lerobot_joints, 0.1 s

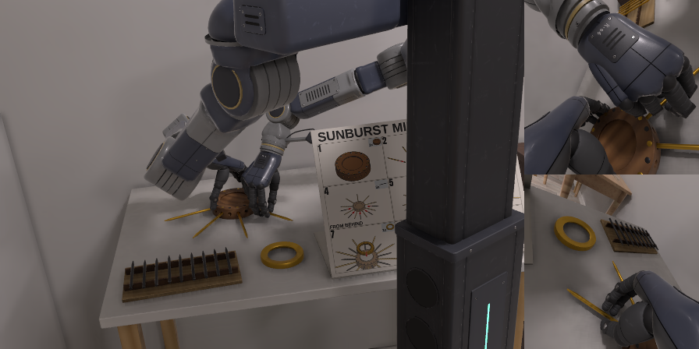R joints 21 64 -101 57 113 -59 -87, 472 -21 823, 0 1 -100, -34 94 1, 10, tips 15 35 125, 24 59 125, 7 60 126, -10 42 58, -22 42 53. L joints 9 52 -55 42 75 -63 -69, 573 11 831, 0 0 -100, -14 99 0, 96, tips 14 19 120, 21 -110 122, 4 -109 124, -12 -103 122, -28 -102 104. Torso joints 647. Base. Camera -626 634 1479, 79 -47 -40, -54 -84 -9
{"right_j1.pos": 20.8, "right_j2.pos": 64.0, "right_j3.pos": -100.6, "right_j4.pos": 56.8, "right_j5.pos": 113.4, "right_j6.pos": -59.1, "right_j7.pos": -86.9, "right_grip.pos": 10, "right_thumb_x.pos": 14.5, "right_thumb_y.pos": 34.5, "right_thumb_z.pos": 124.6, "right_index_x.pos": 23.6, "right_index_y.pos": 59.0, "right_index_z.pos": 125.1, "right_middle_x.pos": 6.6, "right_middle_y.pos": 59.8, "right_middle_z.pos": 126.0, "right_ring_x.pos": -10.2, "right_ring_y.pos": 41.8, "right_ring_z.pos": 57.9, "right_little_x.pos": -22.2, "right_little_y.pos": 41.7, "right_little_z.pos": 53.1, "left_j1.pos": 9.1, "left_j2.pos": 51.7, "left_j3.pos": -54.9, "left_j4.pos": 41.8, "left_j5.pos": 75.4, "left_j6.pos": -63.2, "left_j7.pos": -68.8, "left_grip.pos": 100, "left_thumb_x.pos": 14.4, "left_thumb_y.pos": 18.8, "left_thumb_z.pos": 119.6, "left_index_x.pos": 21.0, "left_index_y.pos": -110.4, "left_index_z.pos": 122.3, "left_middle_x.pos": 4.2, "left_middle_y.pos": -109.3, "left_middle_z.pos": 123.9, "left_ring_x.pos": -12.3, "left_ring_y.pos": -103.3, "left_ring_z.pos": 121.5, "left_little_x.pos": -28.0, "left_little_y.pos": -101.7, "left_little_z.pos": 103.7, "t1.pos": 647.0, "forward.pos": 0.0, "left.pos": 0.0, "turn_left.pos": 0.0}

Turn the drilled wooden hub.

{"right_j1.pos": 22.0, "right_j2.pos": 64.8, "right_j3.pos": -100.7, "right_j4.pos": 59.1, "right_j5.pos": 112.9, "right_j6.pos": -59.3, "right_j7.pos": -85.4, "right_grip.pos": 10, "right_thumb_x.pos": 14.6, "right_thumb_y.pos": 34.6, "right_thumb_z.pos": 124.6, "right_index_x.pos": 23.6, "right_index_y.pos": 58.3, "right_index_z.pos": 125.0, "right_middle_x.pos": 6.6, "right_middle_y.pos": 59.7, "right_middle_z.pos": 125.0, "right_ring_x.pos": -10.3, "right_ring_y.pos": 39.8, "right_ring_z.pos": 61.9, "right_little_x.pos": -21.2, "right_little_y.pos": 39.7, "right_little_z.pos": 56.1, "left_j1.pos": 9.0, "left_j2.pos": 51.7, "left_j3.pos": -54.9, "left_j4.pos": 41.7, "left_j5.pos": 75.3, "left_j6.pos": -63.1, "left_j7.pos": -68.7, "left_grip.pos": 100, "left_thumb_x.pos": 11.5, "left_thumb_y.pos": 9.6, "left_thumb_z.pos": 121.6, "left_index_x.pos": 20.0, "left_index_y.pos": -99.4, "left_index_z.pos": 126.3, "left_middle_x.pos": 5.2, "left_middle_y.pos": -102.1, "left_middle_z.pos": 125.1, "left_ring_x.pos": -11.5, "left_ring_y.pos": -98.5, "left_ring_z.pos": 122.5, "left_little_x.pos": -28.0, "left_little_y.pos": -102.0, "left_little_z.pos": 104.0, "t1.pos": 646.9, "forward.pos": -0.1, "left.pos": 0.1, "turn_left.pos": 0.0}
